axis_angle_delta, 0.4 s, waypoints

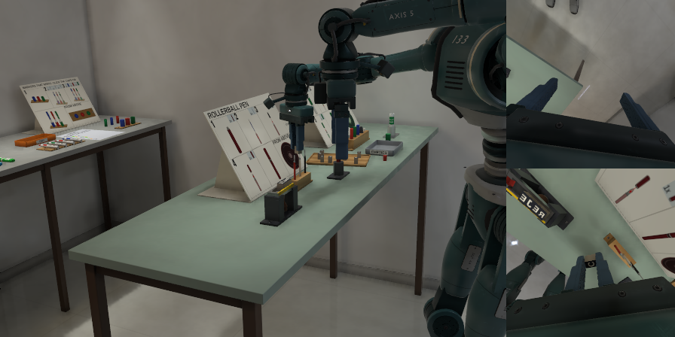R 501 -200 162, 0 1 -100, 57 -82 -1, 19. L 419 407 306, 0 0 -100, 0 100 0, 110. Base. Camera 487 1412 543, 9 -96 -27, -100 -8 -4

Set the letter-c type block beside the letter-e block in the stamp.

right position: 4.1 13.2 -1.9; rotation: 0.00 -0.01 1.00 26.2; gripper: 0.0
left position: 0.0 0.0 0.0
base: 0.0 0.0 0.0
